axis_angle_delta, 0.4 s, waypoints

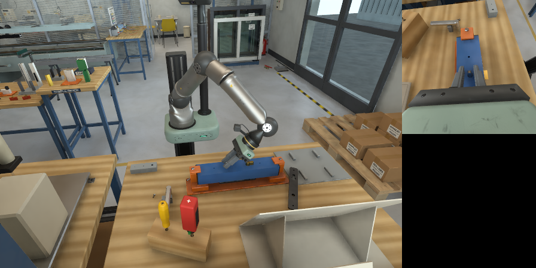R 530 162 102, 1 -71 -70, -100 -1 0, 22. Base. Camera 1235 -1 716, -83 8 -54, 12 99 -4

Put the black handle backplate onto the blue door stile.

position: 0.0 0.0 2.0; rotation: 0.55 0.16 0.82 0.7; gripper: 5.4
base: 0.0 0.0 0.0
